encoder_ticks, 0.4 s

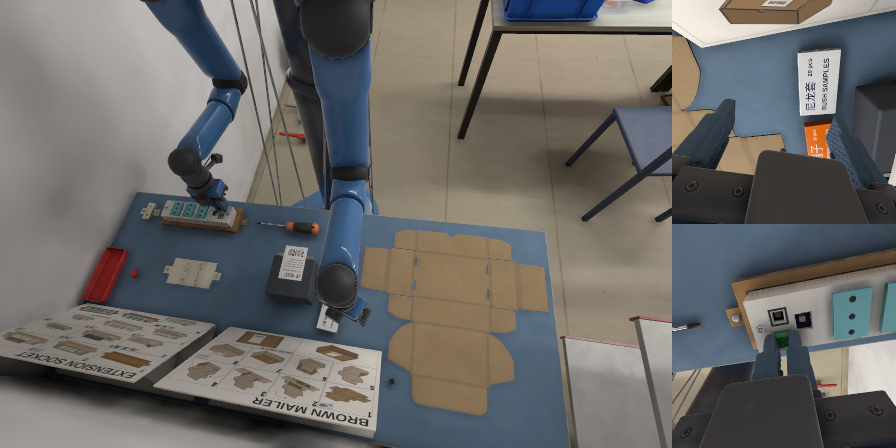R joints -19 -21 123 0 -102 -2, 289 -142 63, 0 1 -100, 35 -94 0, 11. L joints 25 -1 113 0 -112 -25, 387 360 107, 0 0 -100, 0 -100 0, 94. Torso joints 744. Base. Camera 504 496 921, -34 -30 -89, -50 86 -10
1831,1805,3451,2051,891,2030,11,2334,2038,3334,2048,772,1762,94,744,0,0,2048

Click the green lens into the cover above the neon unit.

1832,1809,3414,2048,921,2028,0,2330,2042,3328,2047,772,1765,94,743,0,0,2048
